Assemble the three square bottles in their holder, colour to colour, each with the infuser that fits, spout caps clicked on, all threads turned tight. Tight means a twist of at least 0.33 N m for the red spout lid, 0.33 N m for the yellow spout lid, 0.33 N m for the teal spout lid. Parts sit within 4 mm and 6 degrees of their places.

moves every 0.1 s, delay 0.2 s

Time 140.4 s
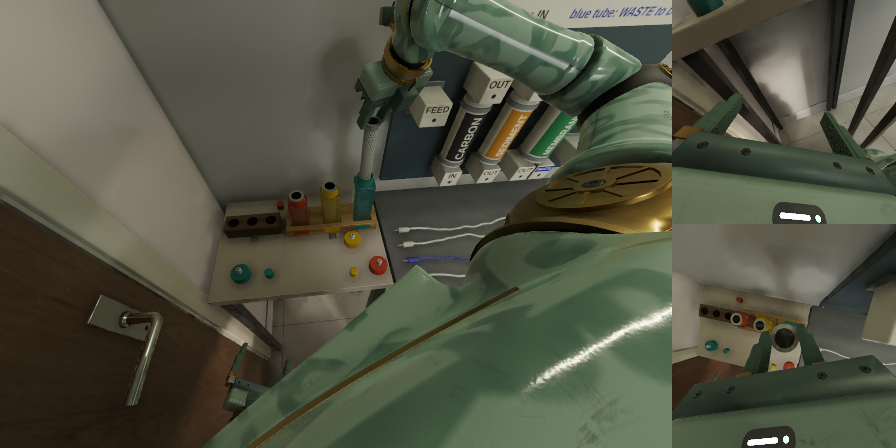C554 R517571367477589539587502549036e598544330 L457678276506539592586545475110e462612170 E461554

R500541499
R500544499
R500543499
R500537499
R500529500
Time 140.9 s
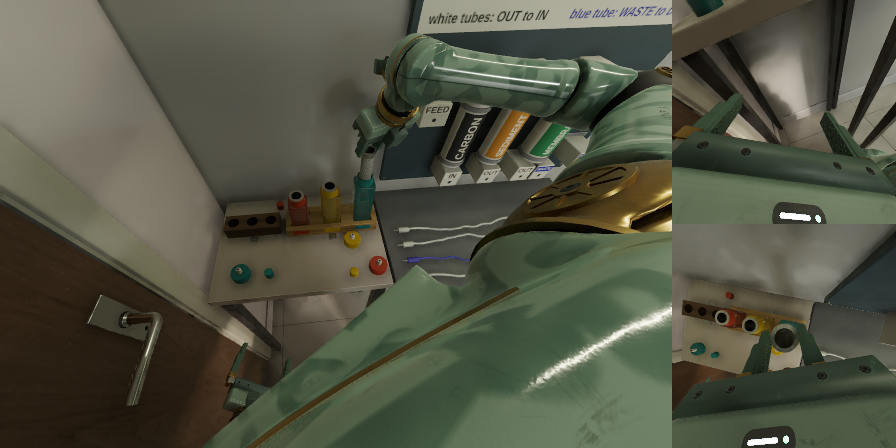C554 R517590367477589539587501549036e600545327 L457678276506539592586545475110e462612170 E461554

R500519500
R500512499
R500505499
hold
hold
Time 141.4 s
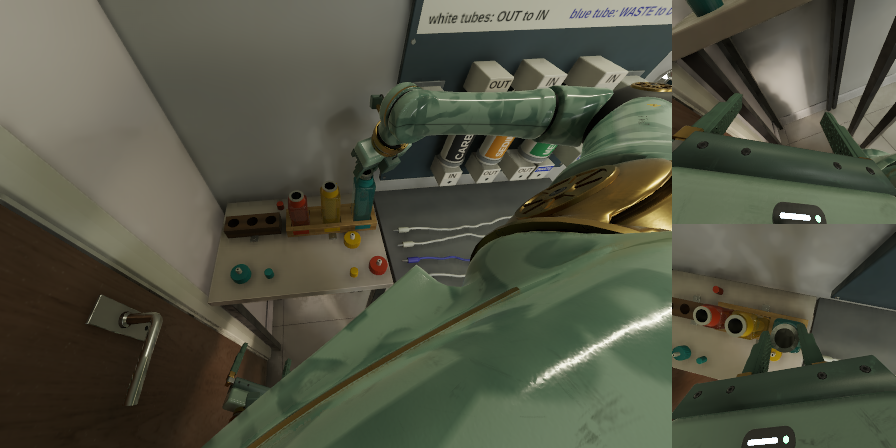C554 R517604367477589539587501549036e600549327 L457678276506539592586545475110e462612170 E461554

R500501500500500500515
hold
hold
R500501500
R500499500499500500517
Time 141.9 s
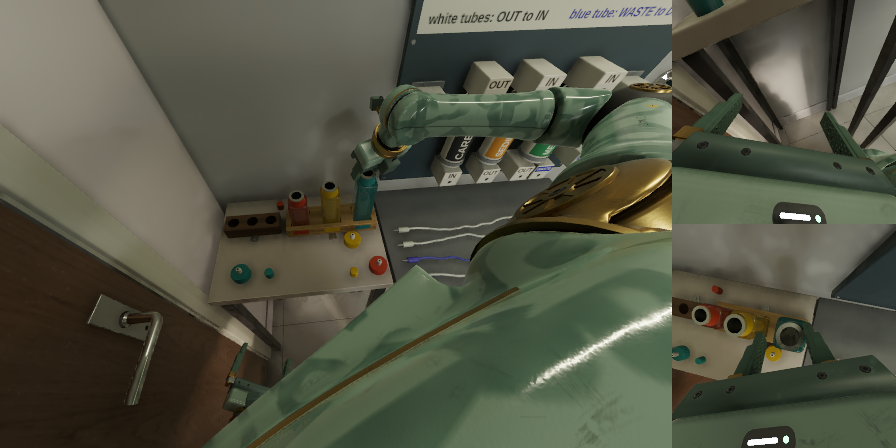C554 R517604367477589539587501549051e600549327 L457678276506539592586545475110e462612170 E461554

R501487497
R502479492497500499500
R507492472492500496500
R512516454488499492500
R514537449487499491500
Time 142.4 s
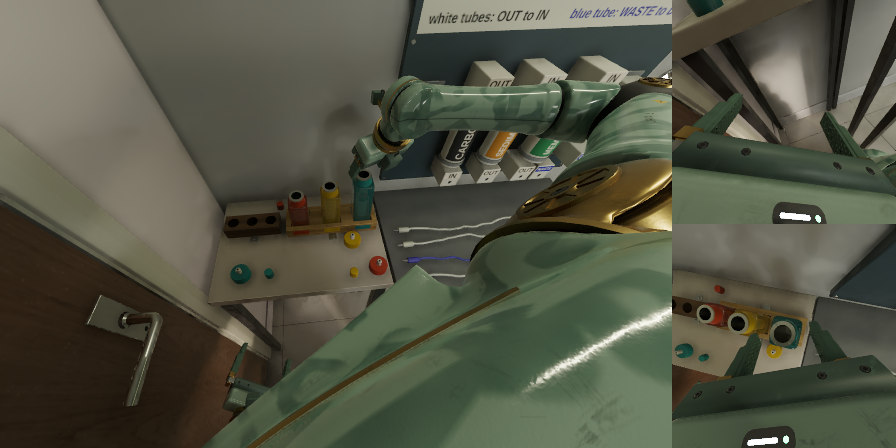C554 R518600365477590538587501549068e600547327 L457678276506539592586545475110e462612170 E461554

R512547453487500492500
R511551456487500493500
R512550457488500493500
R511546460489500494500
R509540466491500495500
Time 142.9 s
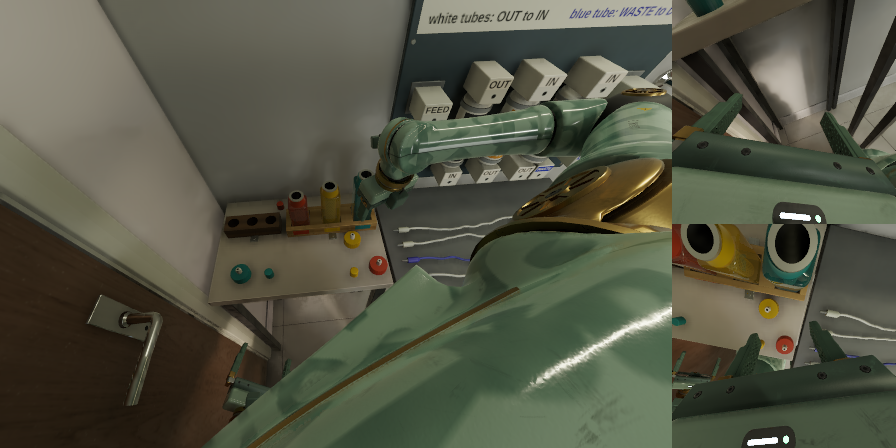C554 R523618342489598517587501550068e600551326 L457678276506539592586545475110e462612170 E461554

R507531475493500496500
R505524484496500497500
R502516491498500499500
R501510496499500500500
R500504499
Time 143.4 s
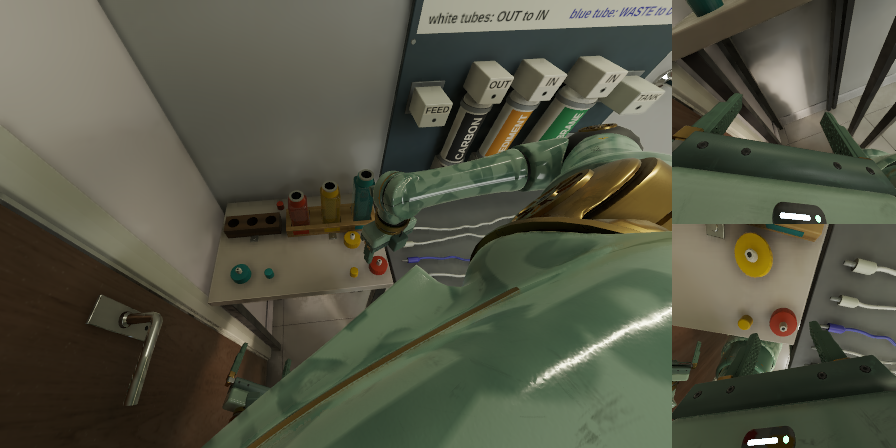C554 R527638327498600502587501549068e598562324 L457678276506539592586545475110e462612170 E461554

hold
hold
R500500500
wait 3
R500506499
R500513499
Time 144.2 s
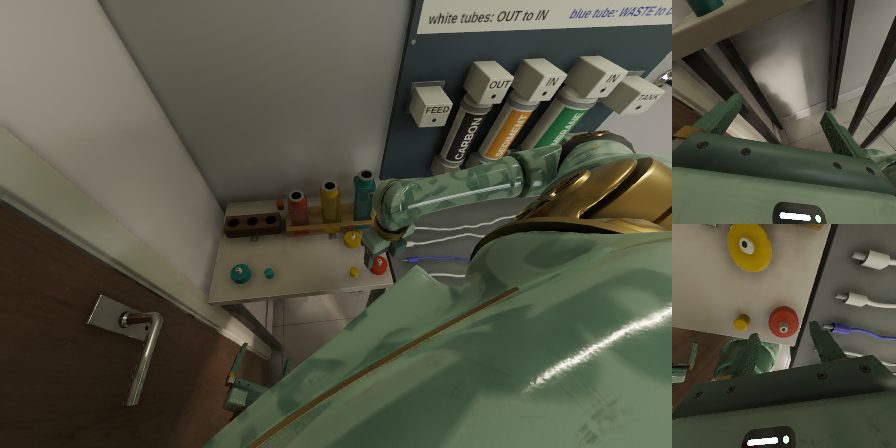C554 R527641326498600501587501549068e598564324 L457678276506539592586545475110e462612170 E461554

R500520499500500499500
R500523500
R500520500
R500514500
R501507500
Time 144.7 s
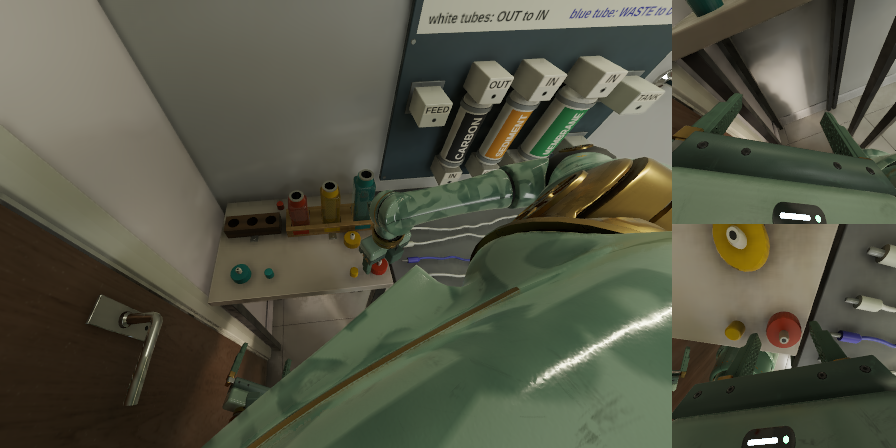C554 R527649326499600501587500549068e596569322 L457678276506539592586545475110e462612170 E461554

R500503499
hold
R500499500500500500469
R500499500
hold
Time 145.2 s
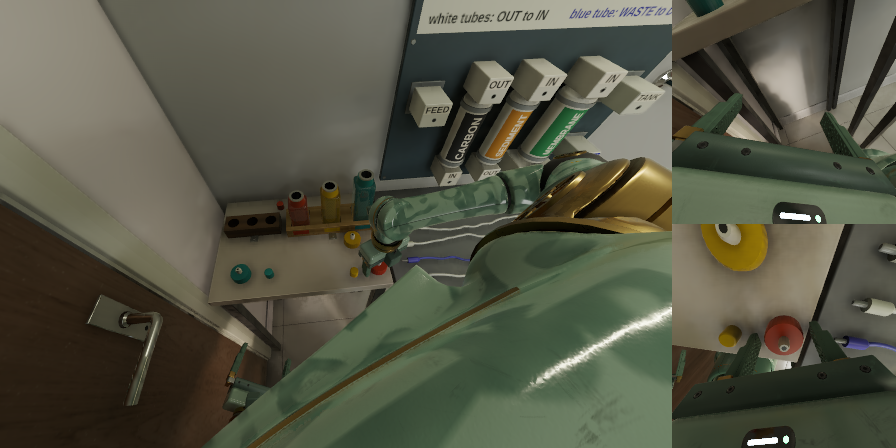C554 R527652326499600502587500549063e596571322 L457678276506539592586545475110e462612170 E461554

hold
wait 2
R499486501500499500500
R495471503500497500500
R483459511500489500500
R471455519500480500500
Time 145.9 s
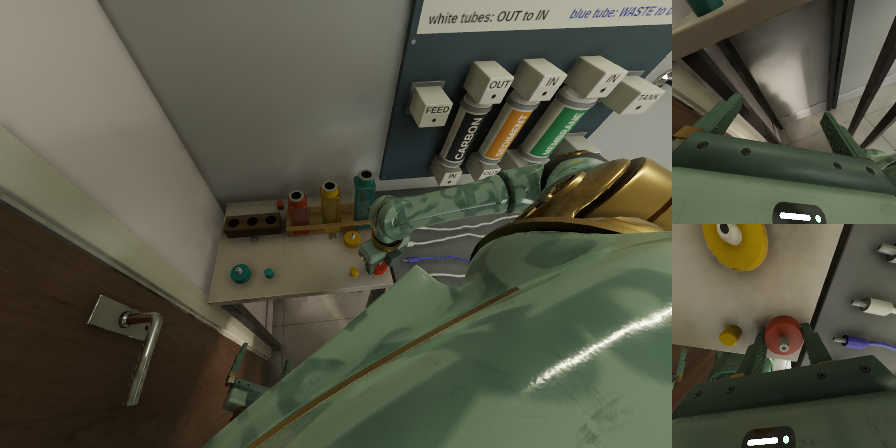C554 R527650326499600502587500550048e596570322 L457678276506539592586545475110e462612170 E461554

R463454524499475500500
R461454525499473500500
R460455525500473500500
R460455525501473500500
R459457526500472500500
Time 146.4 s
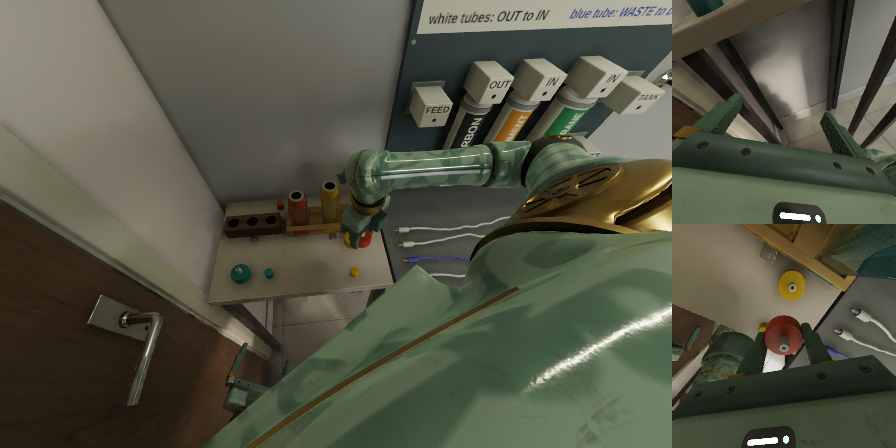C554 R513628335498600501565501576048e587569330 L457678276506539592586545475110e462612170 E461554

R458461527500471500500
R454475530500468500500
R450490532501466500500
R453505530501468500500e446519498
R460514525501473501500
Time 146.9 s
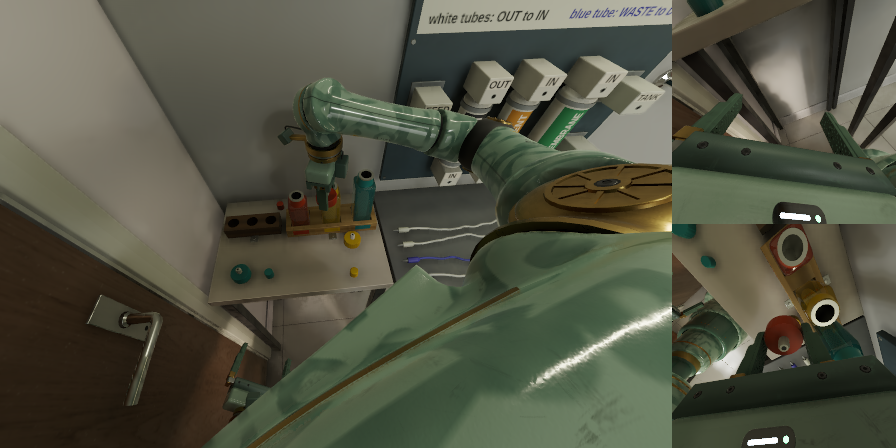C554 R491607349499600500518500598048e563568341 L457678276506539592586545475110e462612170 E461554

R474520517501481501500
R485521510501489500500
R494518504
R498512502501499501500
R500506500
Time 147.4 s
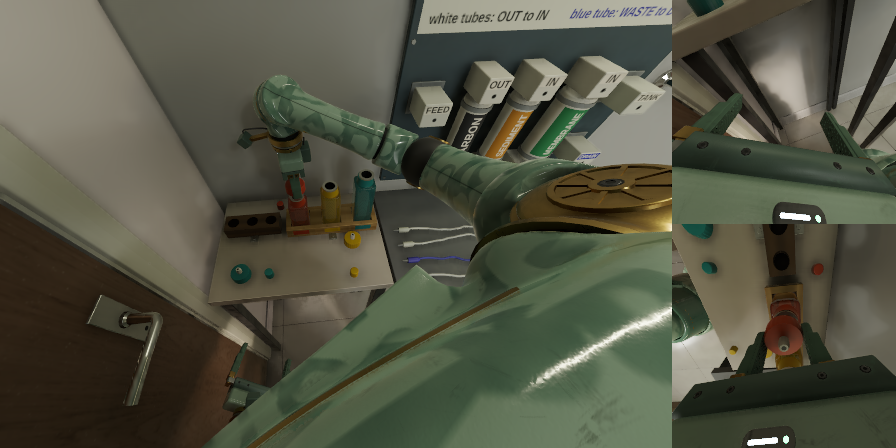C554 R474613360499600500476499597048e542577338 L457678276506539592586545475110e462612170 E461554

R501502499500500500500
hold
hold
hold
R501501500
